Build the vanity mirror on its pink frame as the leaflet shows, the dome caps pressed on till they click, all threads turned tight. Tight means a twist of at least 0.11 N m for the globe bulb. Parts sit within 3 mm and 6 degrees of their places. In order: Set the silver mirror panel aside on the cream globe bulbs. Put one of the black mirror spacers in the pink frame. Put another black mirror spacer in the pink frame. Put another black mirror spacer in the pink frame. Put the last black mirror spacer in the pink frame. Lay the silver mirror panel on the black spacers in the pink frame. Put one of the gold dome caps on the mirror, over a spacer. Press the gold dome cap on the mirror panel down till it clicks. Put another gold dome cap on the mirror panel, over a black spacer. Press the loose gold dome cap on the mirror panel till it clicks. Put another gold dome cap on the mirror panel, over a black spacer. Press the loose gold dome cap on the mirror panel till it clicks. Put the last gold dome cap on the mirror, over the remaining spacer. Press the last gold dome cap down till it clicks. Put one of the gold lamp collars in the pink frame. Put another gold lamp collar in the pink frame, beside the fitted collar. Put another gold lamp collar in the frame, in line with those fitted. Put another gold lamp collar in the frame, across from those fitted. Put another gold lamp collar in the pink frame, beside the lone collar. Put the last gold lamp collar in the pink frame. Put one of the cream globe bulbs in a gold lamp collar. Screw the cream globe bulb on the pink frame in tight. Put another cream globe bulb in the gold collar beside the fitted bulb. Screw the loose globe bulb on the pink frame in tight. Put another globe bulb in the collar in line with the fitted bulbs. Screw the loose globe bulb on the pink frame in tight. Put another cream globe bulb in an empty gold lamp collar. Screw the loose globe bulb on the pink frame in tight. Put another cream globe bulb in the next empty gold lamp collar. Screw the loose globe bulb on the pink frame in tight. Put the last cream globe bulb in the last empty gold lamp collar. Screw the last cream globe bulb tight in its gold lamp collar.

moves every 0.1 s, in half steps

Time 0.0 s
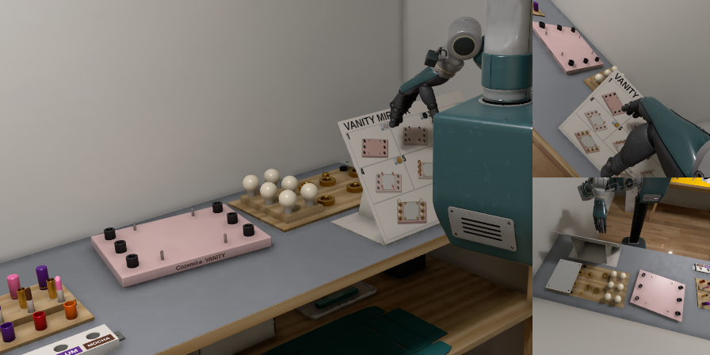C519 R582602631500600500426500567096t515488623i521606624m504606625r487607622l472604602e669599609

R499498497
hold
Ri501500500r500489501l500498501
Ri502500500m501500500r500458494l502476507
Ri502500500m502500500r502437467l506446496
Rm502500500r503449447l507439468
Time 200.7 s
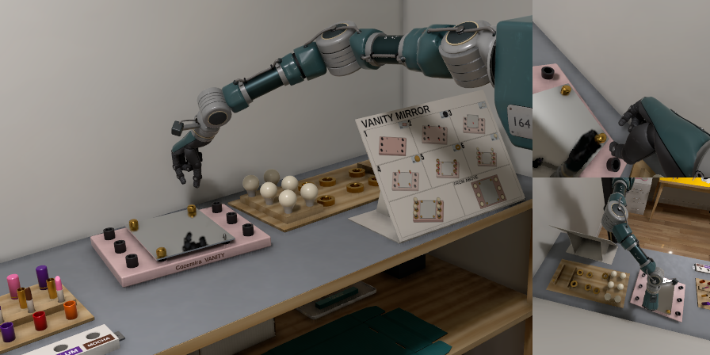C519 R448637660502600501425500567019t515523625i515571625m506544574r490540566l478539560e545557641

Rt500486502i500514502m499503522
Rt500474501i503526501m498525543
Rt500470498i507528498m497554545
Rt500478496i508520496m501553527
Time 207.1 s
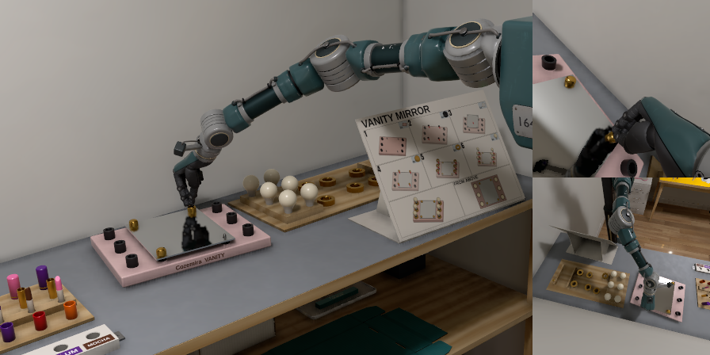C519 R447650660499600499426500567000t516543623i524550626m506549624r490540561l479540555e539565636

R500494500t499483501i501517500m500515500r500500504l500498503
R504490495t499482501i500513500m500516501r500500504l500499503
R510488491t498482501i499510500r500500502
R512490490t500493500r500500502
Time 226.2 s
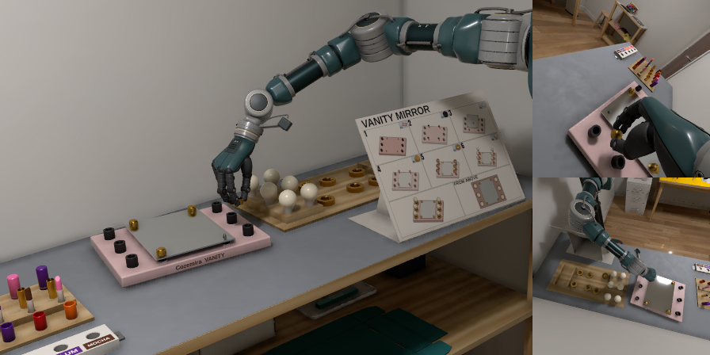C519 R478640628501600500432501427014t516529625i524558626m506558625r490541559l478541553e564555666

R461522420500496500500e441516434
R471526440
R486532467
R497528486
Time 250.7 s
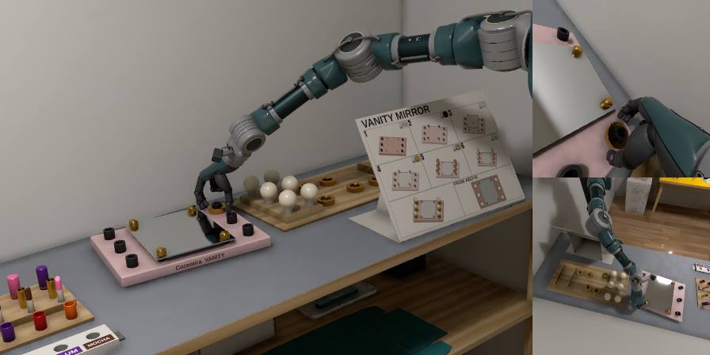C519 R463656665500600500415501553060t515509624i524584625m506584625r490541565l478539559e556564656

R507476498l501500501
R506458500500498500500
R510442502500496500500
R529436508500484500500
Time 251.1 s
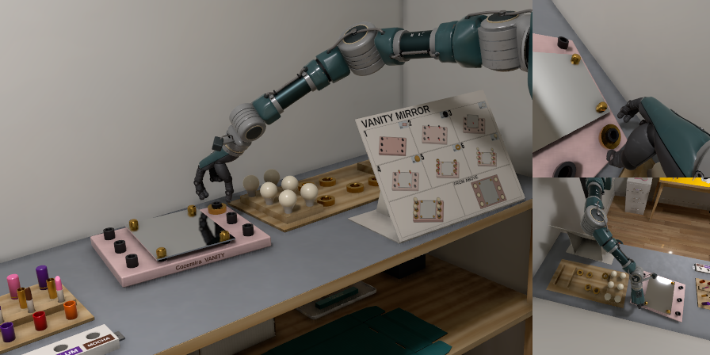C519 R464648665500600500414500551060t515510624i524584625m506585625r490541566l479539559e559561660

R556438521500466500500
R583450535500450500500
R598464540500442500500
R603476540498438499500e597484565
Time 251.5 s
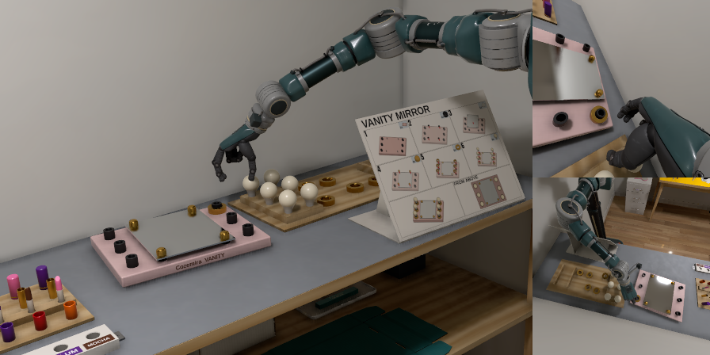C519 R480638672500600500402500519060t515510624i524584625m506585625r490541566l479539559e576555676

R597484538498440499500
R591488536500442500500
R593490538500440500500
R599494538498438499500e590552529
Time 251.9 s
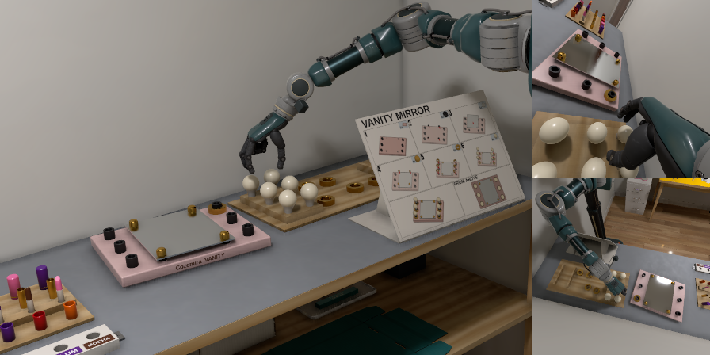C519 R498636681500600501403501478060t515510624i524584625m506585625r490541566l479539559e594554685

R604498540498434499500
R609500540498430499500
R610500542498428499500
R610498542498428499500
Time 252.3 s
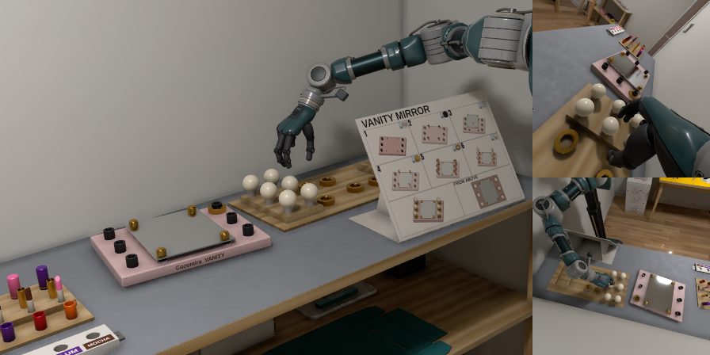C519 R517636688500600501420500440060t515510624i524584625m506585625r490541566l479539559e611565689

R609500544499430497500
R609502546501430498500
R609506544501430498500
R609508544501430498500
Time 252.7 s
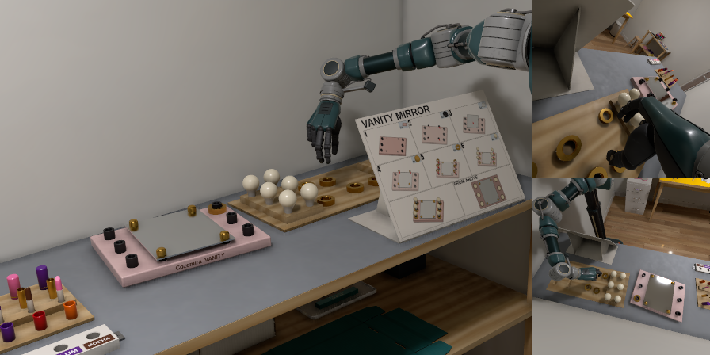C519 R541636699500600501463501407060t515510624i524584625m506585625r490541566l479539559e618568689

R609512546499430497500
R607516546499430497500
R602524542501434498500
R594530539501440496500
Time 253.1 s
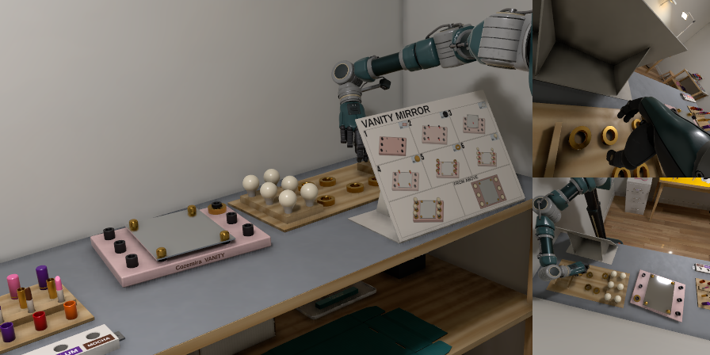C519 R562641708499600500509500400060t515510624i524584625m506585625r490541566l479539559e620568689

R576538530501452496500
R554546522501464498500
R530546511501480498500
R512540502
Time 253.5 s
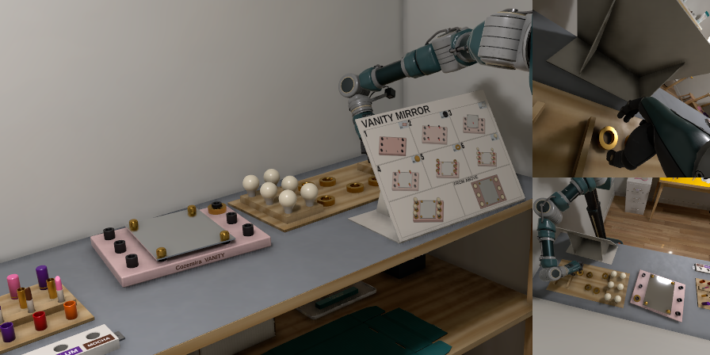C519 R572650712501600500531500405060t515510624i524584625m506585625r490541566l479539559e619570689

R501524496
hold
hold
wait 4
R499500496
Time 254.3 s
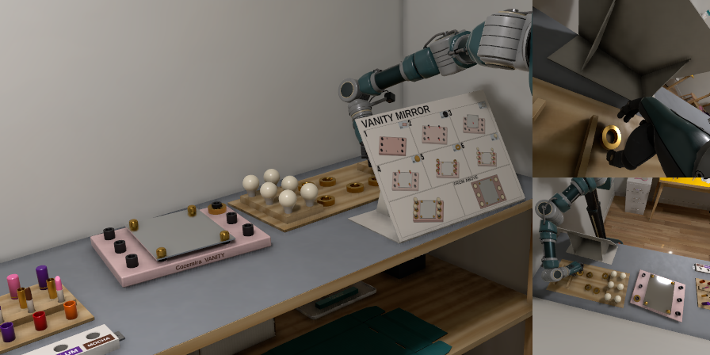C519 R572652712501600500530500405060t515510624i524584625m506585625r490541566l479539559e618572688

R498500495
hold
hold
hold
R499512496500498500500
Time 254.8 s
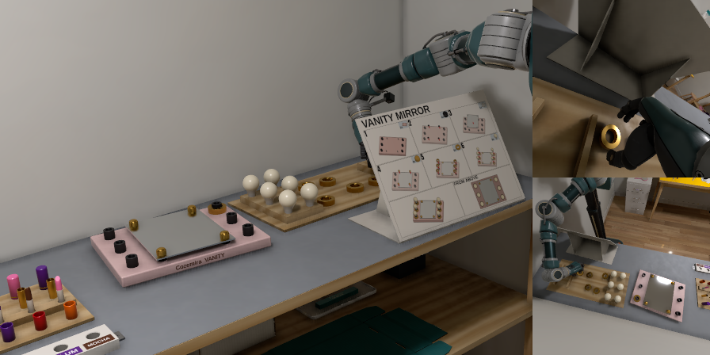C519 R571652712501600500530500405060t515510624i524584625m506585625r490541566l479539559e617572688

R499526496
R499534497
R499532497502500501500
R499524496
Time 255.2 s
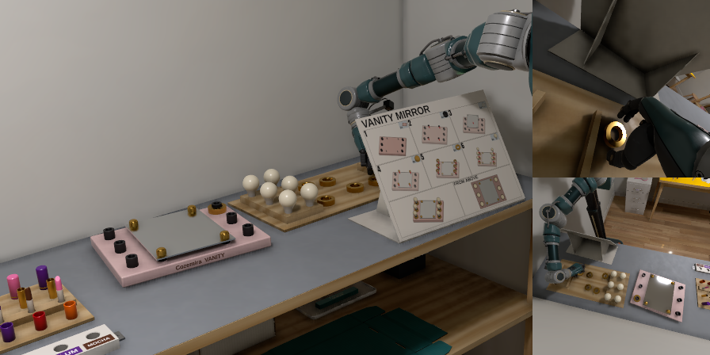C519 R571658712501600500531500405060t515510624i524584625m506585625r490541566l479539559e614576687

R501516496
R501506496
hold
hold
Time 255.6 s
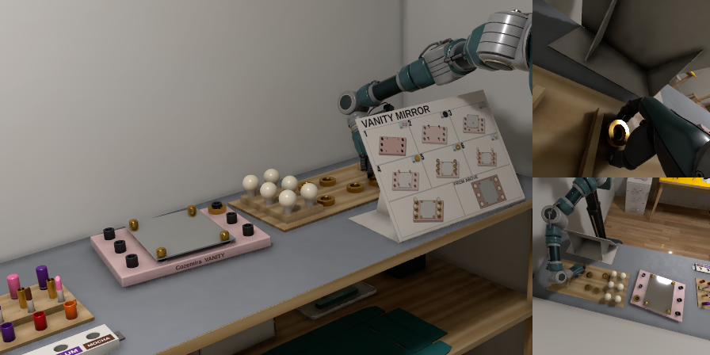C519 R571661712501600501531500405060t515510624i524584625m506585625r490541566l479539559e614577686

Rm500499500
hold
Rt500505500i500495500m500495500
hold
Rt500505500i500495500m500495500
Rt500504500i500495500m500495500
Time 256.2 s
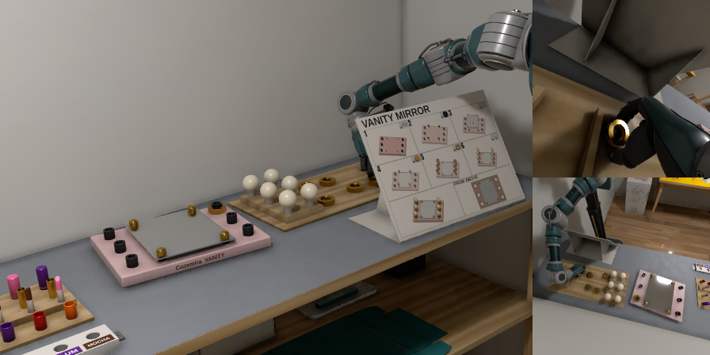C519 R571661712501600501531501405050t515514624i524579625m506580625r490541566l479539559e614577686

Rt500504500i500495500m500495500
Rt500504500i500495500m500495500
Rt500504500i500495500m500495500
Rt500499500i499500500m500495500
Rt500501500i499499500m500499500
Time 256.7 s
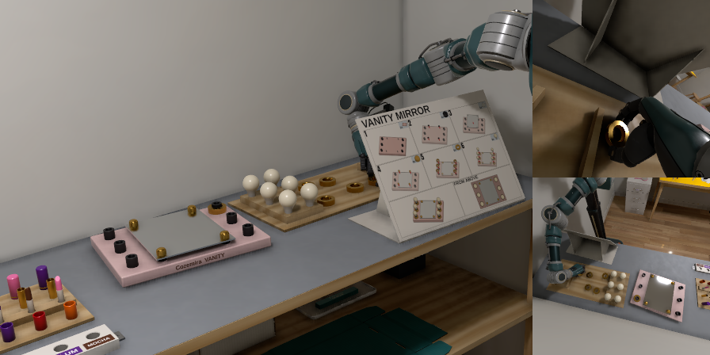C519 R571661712501600501531501405043t515516625i524575626m506574625r490541566l479539559e614577686

R501500496t501506499i499497499m500499499r500500499
Rt501512498i500495499m500497499r500500497l500500497
Rt501513498i500494499m500496499
R501492496r500500497
R501478496m500495499r500500497l501500498
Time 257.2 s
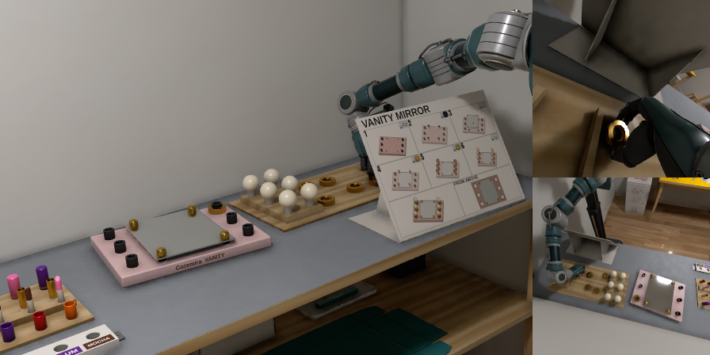C519 R571660712501600501531501405041t515518624i524574625m506574625r491540563l479540557e614577686

R499458496i499493499l501501498
R498440493500502500500r500500497l500501498
R487428484500512500500
R464424470500528500500r499500497l500500498
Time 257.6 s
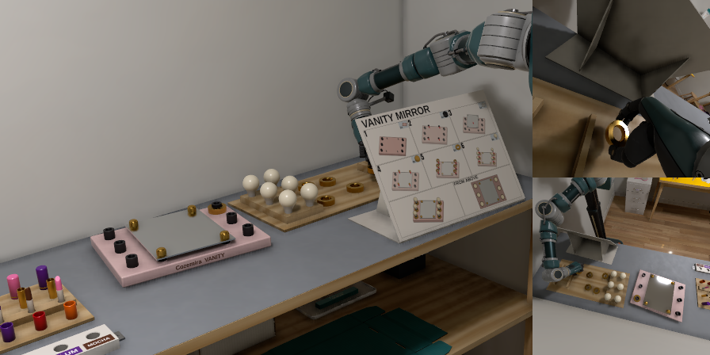C519 R571652712501600501530501405041t515518624i524574625m506574625r491540560l479540554e618571688

R440430455500544500500
R421442441500556500500r500501498l500501498
R409458435500564500500
R404470431500568500500
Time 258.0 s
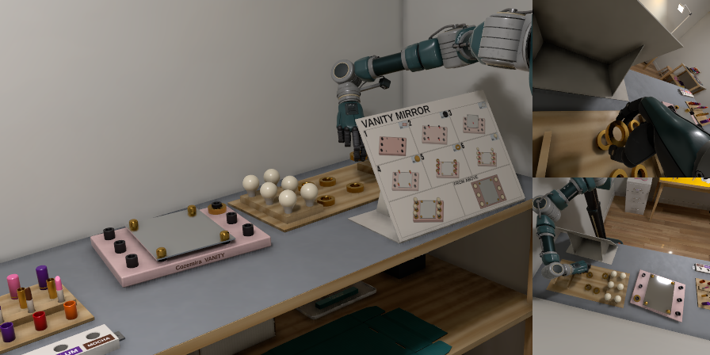C519 R558639703501600501498501400041t515518624i524574625m506574625r490541558l478541552e622569689

R404480431499570502500r499501499l500501499
R404484431499572502500
R402490430499572502500
R402494430499572502500r500501499
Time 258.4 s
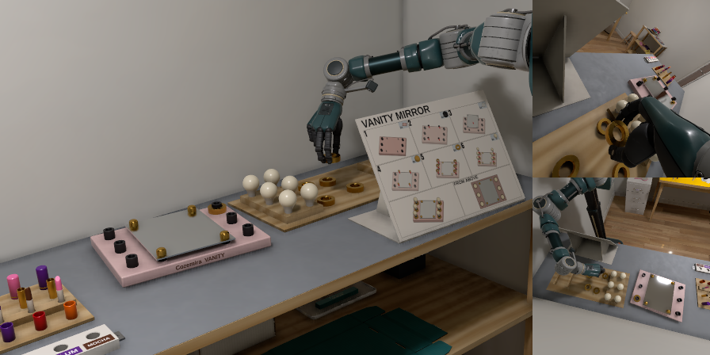C519 R536634688501600500446501416041t515518624i524574625m506574625r490542557l478542551e622569689

R402498430499572502500
R402498430502572501500
R407500434502568501500
R417502442502560501500e427438497
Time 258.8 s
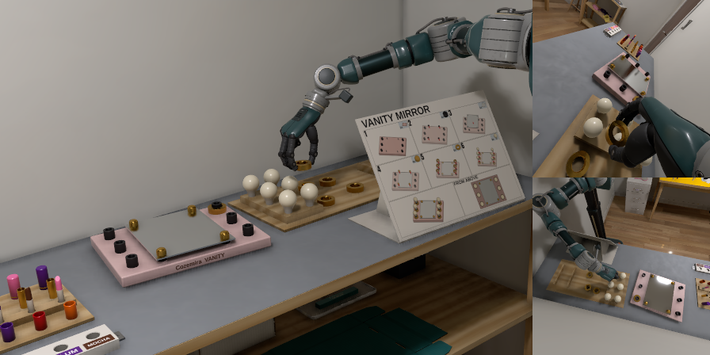C519 R517634674501600500413501451041t515518624i524574625m506574625r490543556l478542551e614562689

R425502449501554503500e416430491
R429504449501552503500
R432504447501550503500
R433506446500550500500
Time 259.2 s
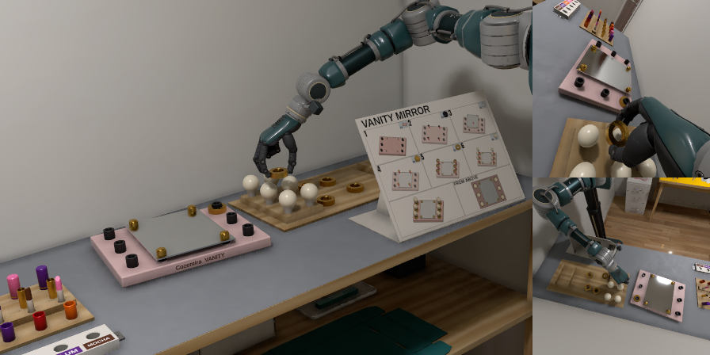C519 R502635664501600500401501485041t515518624i524574625m506574625r490543556l478542551e598551686

R424508445500556500500
R415510441500562500500
R412514438501564503500
R415518441501562503500
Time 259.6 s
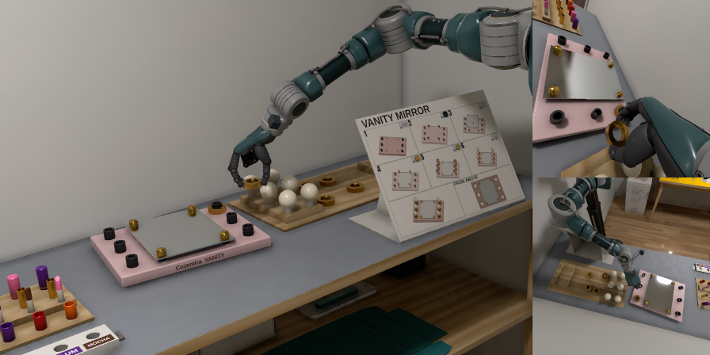C519 R485637652501600499403501525041t515518624i524574625m506574625r490543556l478542551e579554678

R432528452501552503500
R449536464502540501500
R475538480502524501500
R490534492
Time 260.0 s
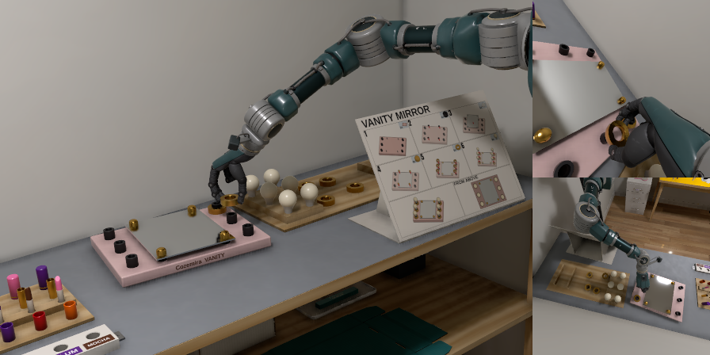C519 R474645644500600500414501552041t515518624i524574625m506574625r490543556l478542551e563558665

R502522501
hold
hold
R503498497
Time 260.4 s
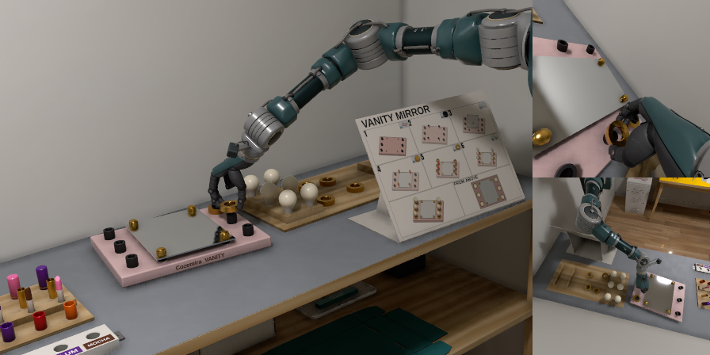C519 R473648645500600500415500552041t515518624i524574625m506574625r490543556l478542551e562559663

hold
hold
hold
R506498502
R508498503
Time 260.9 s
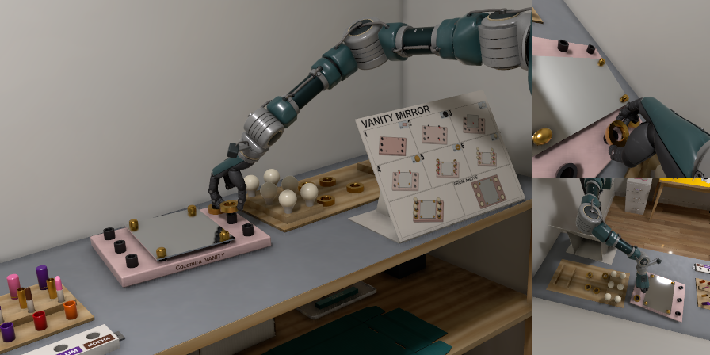C519 R474648645500600500415500552041t515518624i524574625m506574625r490543556l478542551e562559663

hold
hold
hold
R502510501
R502524501
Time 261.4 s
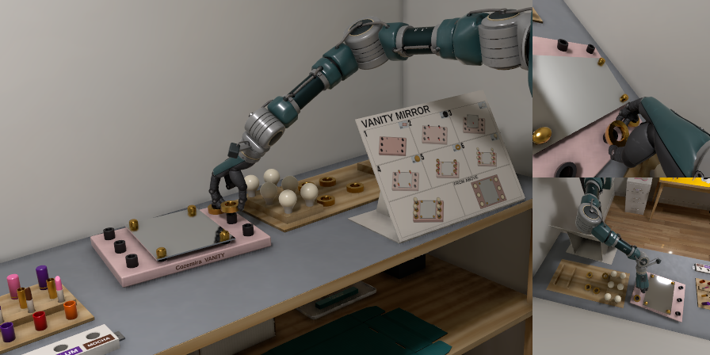C519 R474648645500600500415500552041t515518624i524574625m506574625r490543556l478542551e562559664

R503534499
R503532499
R504524499
R504516499
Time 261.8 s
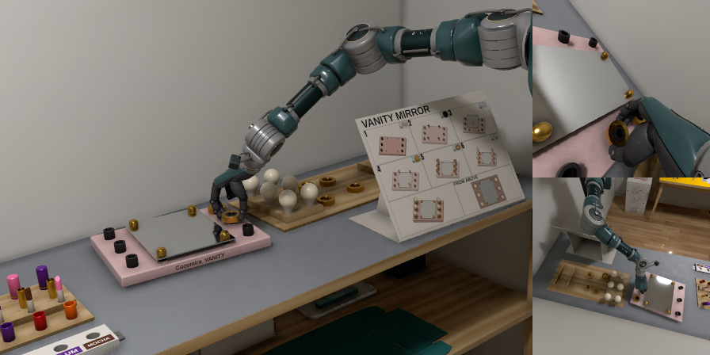C519 R474655645500600500415500552041t515518624i524574625m506574625r490543556l478542551e560561661

hold
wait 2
Rt501509499i499495499m500496499
Rt500503500i500498500m500499500
Rt500499500i500501500m500501500
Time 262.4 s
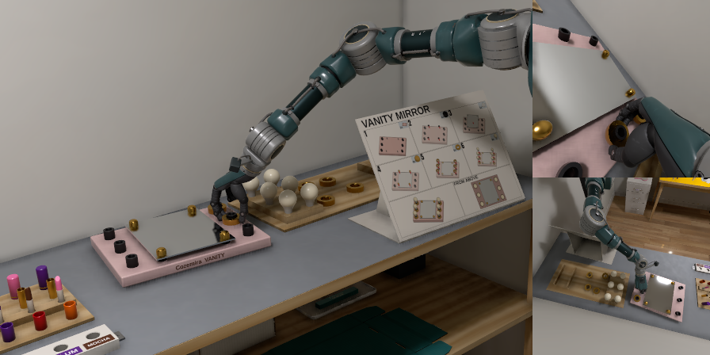C519 R474656645500600500415500552042t515517624i524574625m506574625r490543556l478542551e559561661

Rt500499500m500502500
Rt500498500i500502500m500502500
Rt500498500i500503500m500503500
Rt500495500i500506500m500506500r500499501l500499501
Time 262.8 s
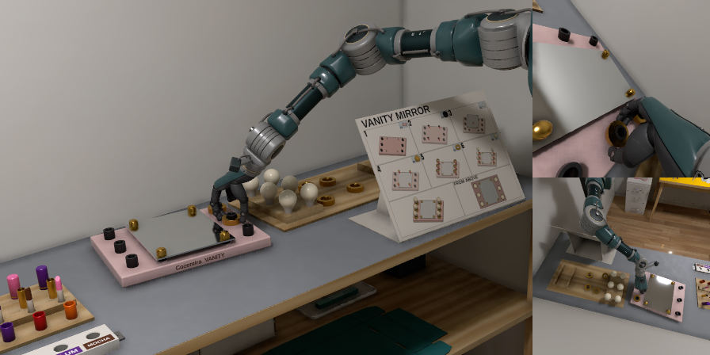C519 R474656645500600500415500552046t514515624i524576625m506576625r490543556l478542551e559561661

Rt500494500i500508500m500508500r500497503l500500503
Rr500498506l500499504
Rl501498506
Rt501499500r500500503l501497504
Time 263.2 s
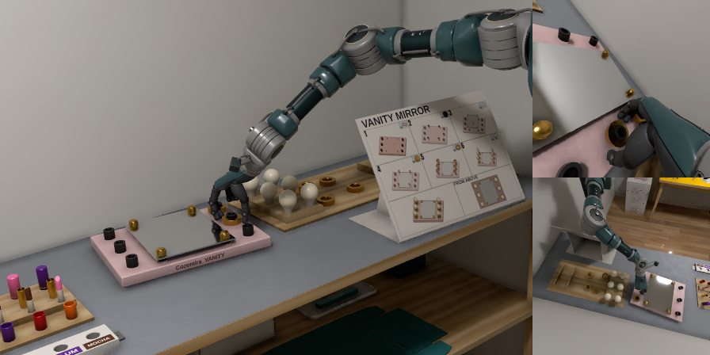C519 R474656645500600500415500552059t514510624i524584625m506584625r490540560l478541555e559561661

Rr500500502l500499502
Rr500500502l500500502
Rr500500502
R503496499r500500502
R503484499r500500502
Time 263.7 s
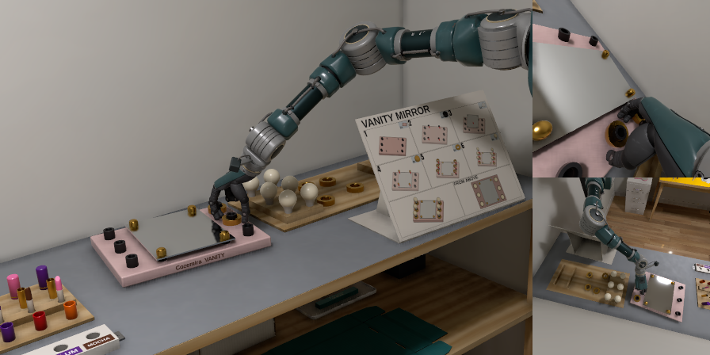C519 R474656645500600500415500552060t515509624i524584625m506584625r490540565l478540559e559561661

R504468499500502500500l501499501
R508450503
R515438506500506500500
R537434522500522500500
